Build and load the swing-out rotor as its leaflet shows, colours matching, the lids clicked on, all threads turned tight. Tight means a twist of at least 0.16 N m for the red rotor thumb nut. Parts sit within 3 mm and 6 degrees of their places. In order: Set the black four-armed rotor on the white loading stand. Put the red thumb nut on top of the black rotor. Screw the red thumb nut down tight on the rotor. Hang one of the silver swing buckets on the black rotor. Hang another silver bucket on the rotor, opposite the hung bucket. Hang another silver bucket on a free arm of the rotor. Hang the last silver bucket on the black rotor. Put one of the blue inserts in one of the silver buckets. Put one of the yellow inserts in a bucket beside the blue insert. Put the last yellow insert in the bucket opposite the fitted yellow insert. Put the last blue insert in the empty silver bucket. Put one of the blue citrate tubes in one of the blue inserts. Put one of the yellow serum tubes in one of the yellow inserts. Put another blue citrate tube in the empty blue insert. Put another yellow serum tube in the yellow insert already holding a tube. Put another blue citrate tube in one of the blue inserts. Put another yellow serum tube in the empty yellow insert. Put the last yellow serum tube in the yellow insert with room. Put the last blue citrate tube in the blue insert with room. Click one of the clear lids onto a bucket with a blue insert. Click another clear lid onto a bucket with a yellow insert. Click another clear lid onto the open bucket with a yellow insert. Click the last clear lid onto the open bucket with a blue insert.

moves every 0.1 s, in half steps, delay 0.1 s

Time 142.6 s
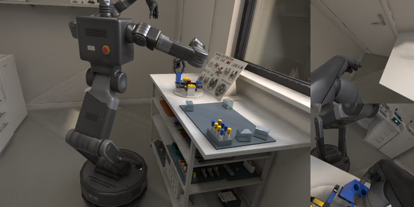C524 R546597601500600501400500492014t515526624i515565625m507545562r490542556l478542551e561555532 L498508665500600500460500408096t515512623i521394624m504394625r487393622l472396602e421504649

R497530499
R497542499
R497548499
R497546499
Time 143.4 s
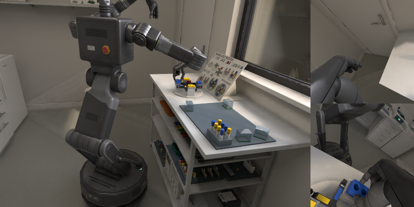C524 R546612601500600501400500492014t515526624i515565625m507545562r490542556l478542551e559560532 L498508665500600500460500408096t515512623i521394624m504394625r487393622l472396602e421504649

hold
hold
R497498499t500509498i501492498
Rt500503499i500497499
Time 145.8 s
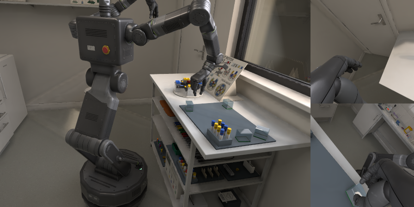C524 R568604513500600501417500444014t515526624i515567625m506543574r490540566l479539559e549496501 L498508664500600500460500408096t515512623i521394624m504394625r487393622l472396602e421504649

R536498356497474499500
R535500357498474501500
R534502359500476500500
R535506358499476498500
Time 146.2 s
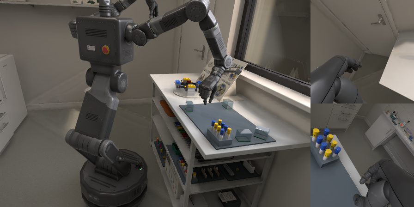C524 R575604484499600501428500430014t515526624i515567625m506543574r490540566l479539559e547494498 L497508664500600500460500408096t515512623i521394624m504394625r487393622l472396602e421504649

R534508364499476498500
R530510375497476499500
R525510400497480499500
R519508427497486499500
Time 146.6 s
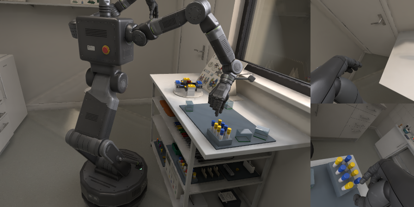C524 R582606458500600500440500420014t515526624i515567625m506543574r490540566l479539559e548499496 L497508664500600500460500408096t515512623i521394624m504394625r487393622l472396602e421504649

R511506461500492500500
R505504484
hold
hold
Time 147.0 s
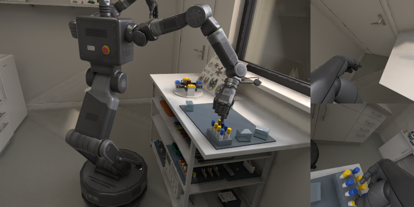C524 R583608452499600501443500418014t515526624i515567625m506543574r490540566l479539559e548502495 L497508664500600500460500408096t515512623i521394624m504394625r487393622l472396602e421504650

hold
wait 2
R499498503
R500498504
hold
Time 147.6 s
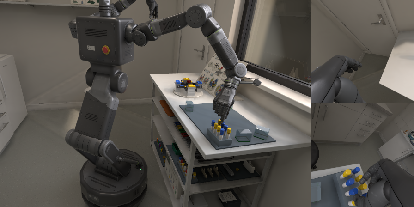C524 R584608452499600500442500418014t515526624i515567625m506543574r490540566l479539559e549502495 L497508664500600500460500408096t515512623i521394624m504394625r487393622l472396602e421504650

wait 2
R496500502
R496504502
R497512504
R499518503t500502500i500497500
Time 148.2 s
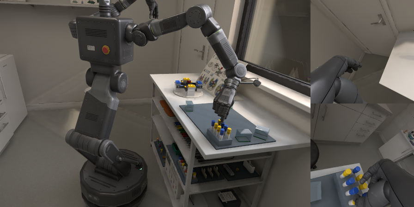C524 R583609452499600500442500418014t515526624i515567625m506543574r490540566l479539559e549503495 L497508664500600500460500408096t515512623i521394624m504394625r487393622l472396602e421504649

R498522501t500504500i500495500
R498520501t500504500i500495500
R499514503t500504500i501494500
R499508503t500504500i501494500
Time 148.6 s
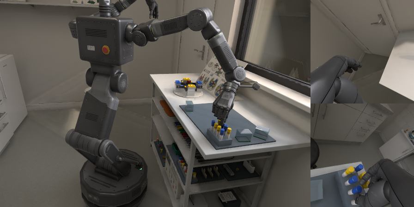C524 R584613452499600500442500418008t515530624i515563626m506543574r490540566l479539559e551506496 L497508664500600500460500408096t515512623i521394624m504394625r487393622l472396602e421504649

Ri501494500
Rt500501500i500497499
Rt501506498i501494497m500500499r500500499l500500499
Rt501511496i501490496m500500497r500500497l500500497
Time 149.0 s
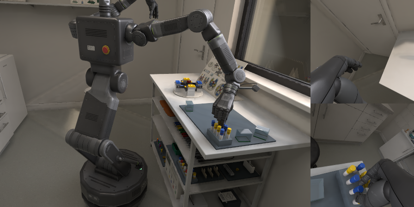C524 R584614453499600500442500418005t515531625i516559625m506544574r490540566l479539559e551507496 L497508664500600500460500408096t515512623i521394624m504394625r487393622l472396602e421504650

Rt501512496l501500497
R496492502i502490497m500500497r500500497e495502491
R496482502m500500497r500500497l501501498e495494494
R498464501m500500497l500501498e488480495
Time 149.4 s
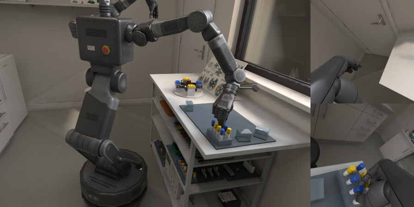C524 R584614453499600500442500418004t515533624i516559625m506544570r490540562l479539556e550506495 L498508664500600500460500408096t515512623i521394624m504394625r487393622l472396602e421504649

R498444501i501489496m500500497r500500497l500500498e482464496
R498426501m500500497l500500498
R498414501m500500497r500501497l500501498
R496414509
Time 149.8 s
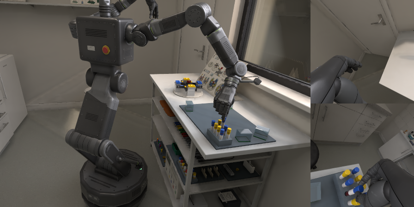C524 R584602452500600500442500418004t515533624i516559625m506544567r490540559l479540553e545496494 L497508664500600500460500408096t515512623i521394624m504394625r487393622l472396602e421504650

R493418522500502500500m500500497l500501498
R489434544500506500500r499501499
R482454570500512500500
R474474599500518500500
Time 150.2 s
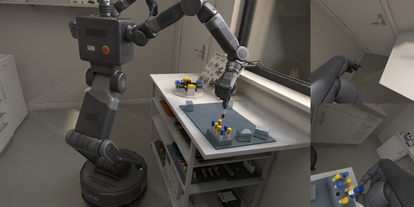C524 R582588458500600500440500420004t515533624i516559625m506544563r490541557l478541551e540486496 L497508664500600500460500408096t515512623i521394624m504394625r487393622l472396602e421504649

R466488623500522500500m500501499r500501499
R463496638500524500500
R463498643501524502500
R462498645503526501500e508496521
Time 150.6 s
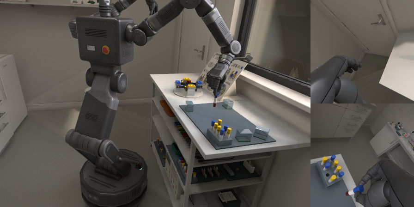C524 R576585482500600499429500429004t515533624i516559625m506545563r490542556l478541551e540480503 L497508664500600500460500408096t515512623i521394624m504394625r487393622l472396602e421504649

R462498645503526501500e512500519
R463498643502526499500e517506520
R462500645500526500500
R462500645503526501500
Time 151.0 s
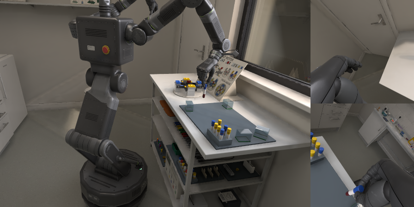C524 R569585511500600499418500443004t515533624i516559625m506545562r490542556l478541551e543480508 L497508664500600500460500408096t515512623i521394624m504394625r487393622l472396602e421504649

R461500643503526501500
R461498643503526501500
R461500643503526501500
R462500645502526499500
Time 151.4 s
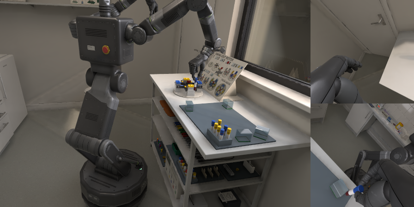C524 R560585543500600499409499460004t515533624i516559625m506545562r490542556l478541551e549485513 L497508664500600500460500408096t515512623i521394624m504394625r487393622l472396602e421504649

R464502644502526499500e538538548
R463506647503526501500e538540561
R462512645503526501500e533534573
R462516641504526500500
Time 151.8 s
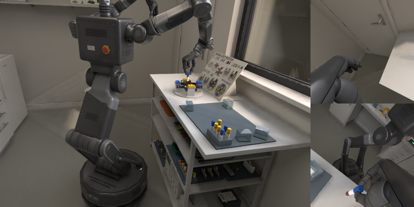C524 R554586568499600499404499473004t515533624i516559625m506545562r490542556l478541551e556491526 L498508664500600500460500408096t515512623i521394624m504394625r487393622l472396602e421504649

R465518634504524498500
R471518616504522498500
R477516591503518501500
R485512559504512500500
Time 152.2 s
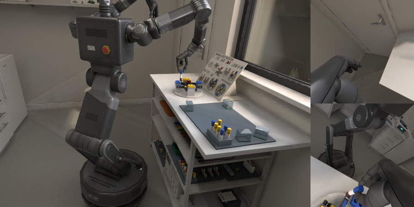C524 R547590593500600499401500488004t515533624i516559625m506545562r490542556l478541551e558495544 L498508665500600500460500408096t515512623i521394624m504394625r487393622l472396602e421504649

R493508530504508500500
R497504513
hold
hold
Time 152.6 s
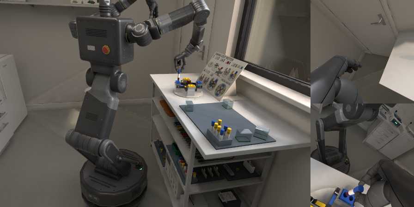C524 R546592599499600500400499493004t515533624i516559625m506545562r490542556l478541551e558496547 L498508664500600500460500408096t515512623i521394624m504394625r487393622l472396602e421504649

hold
hold
hold
R498496496
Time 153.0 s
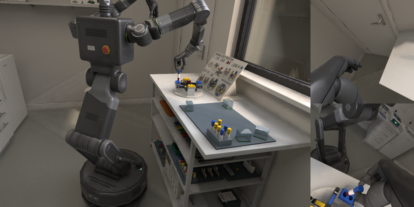C524 R546592599499600501400500493004t515533624i516559625m506545562r490542556l478541551e558496547 L498508665500600500460500408096t515512623i521394624m504394625r487393622l472396602e421504649

R497496495
hold
hold
hold
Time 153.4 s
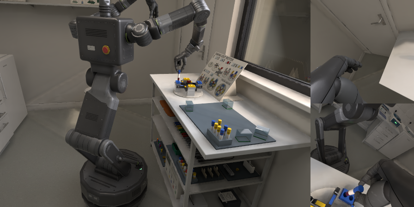C524 R546592599500600501400500493004t515533624i516559625m506545562r490542556l478541551e558496546 L498508665500600500460500408096t515512623i521394624m504394625r487393622l472396602e421504649

R497502499499500498500
R496508500
R496518500
R496528500
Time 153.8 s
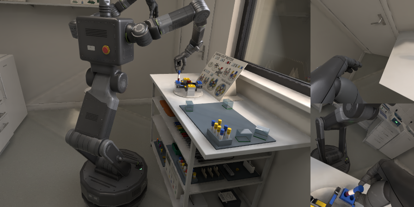C524 R546595599500600500400500493004t515533624i516559625m506545562r490542556l478541551e558496547 L497508665500600500460500408096t515512623i521394624m504394625r487393622l472396602e421504649

R497540499
R497544499
R497542499
R497534499
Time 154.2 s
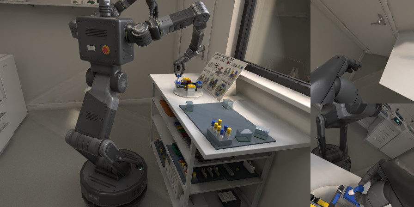C524 R546604599500600500400500493004t515533624i516559625m506545562r490542556l478541551e559501551 L498508665500600500460500408096t515512623i521394624m504394625r487393622l472396602e421504649

R497524499
R497514499
hold
hold
